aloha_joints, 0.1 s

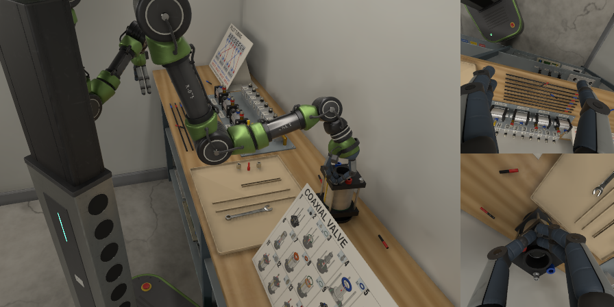R joints 36 11 96 -27 -77 -137, 454 -551 1046, 0 1 -100, -18 98 1, 0, tips 0 -10 146, 12 7 146, -12 6 143. L joints 7 -6 130 -34 -99 -135, 413 320 1136, 0 0 -100, 42 91 0, 126, tips 0 75 145, 12 -74 147, -12 -74 147. Torso joints 830. Base. Camera -518 -900 1780, 65 52 -55, 63 -78 1
[0.117, -0.097, 2.276, -0.586, -1.730, -2.354, 1.00, 0.000, 0.075, 0.145, 0.012, -0.074, 0.147, -0.012, -0.074, 0.147, 0.631, 0.188, 1.667, -0.463, -1.344, -2.396, 0.00, 0.000, -0.010, 0.146, 0.012, 0.007, 0.146, -0.012, 0.006, 0.143, 0.830, 0.000, 0.000, 0.000]

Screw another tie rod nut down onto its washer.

[0.114, -0.095, 2.274, -0.588, -1.732, -2.353, 1.00, 0.000, 0.075, 0.145, 0.012, -0.074, 0.147, -0.012, -0.074, 0.147, 0.590, 0.302, 1.508, -0.702, -1.715, -1.776, 0.00, 0.000, -0.008, 0.145, 0.012, 0.008, 0.147, -0.012, 0.006, 0.144, 0.829, 0.000, 0.000, 0.000]
